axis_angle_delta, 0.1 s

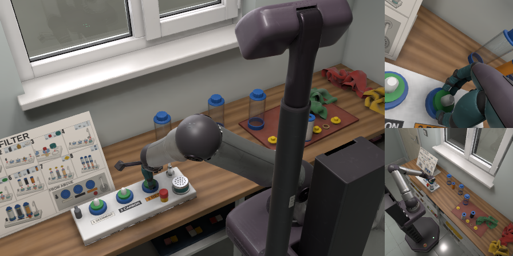R 474 261 863, 0 0 -100, 96 -27 0, 34, tips 16 21 124, 24 69 126, 6 70 125, -10 43 56, -22 42 51. Base. Camera -507 595 1868, 70 -37 -61, -49 -87 -4

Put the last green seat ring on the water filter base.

position: 0.0 0.0 0.0; rotation: -0.32 0.93 0.18 0.1; gripper: 2.0; thumb: 0.0 -0.1 0.0; index: 0.0 -0.1 0.0; middle: 0.0 -0.1 0.0; ring: 0.0 0.0 0.0; little: 0.1 -0.1 0.1
base: 0.0 0.0 0.0
